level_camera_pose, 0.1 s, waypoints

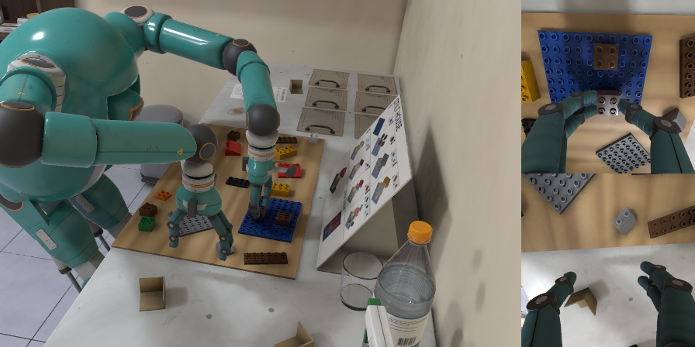R -97 659 783, -1 100 0, 98 1 -21, 92, tips 0 -56 150, 12 54 150, -12 52 150. L 24 692 965, 0 100 1, -24 0 -97, 25, tips 0 21 144, 12 -21 146, -12 -21 146. Base. Camera 739, 2 52 85, 100 -4 0
R476665446499600500598501479092t500500500i500500500m500500500 L506673491500600501476500403025t500500500i500500500m500500500 B500500500

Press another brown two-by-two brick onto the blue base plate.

R476665446499600500598501479126t500483497i500519496m500522496 L506673491500600501476501403011t500472486i500523491m500523491
